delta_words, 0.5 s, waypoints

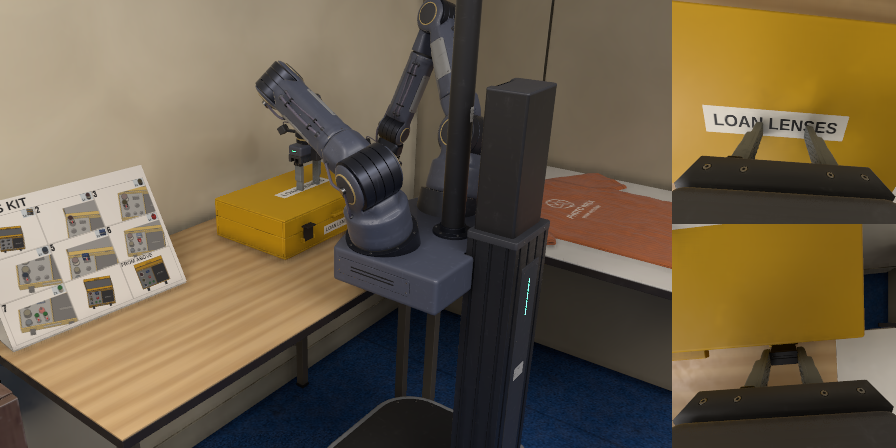R 119 708 1891, -18 97 15, 63 0 78, 36. L -77 654 1883, 0 100 0, 63 0 78, 58. Base. Camera 778, 0 38 92, 100 0 0

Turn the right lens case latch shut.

R left 6 up 2 away 4 tipaway 0 close 2 L down 10 tipaway 0 open 1 B500500500
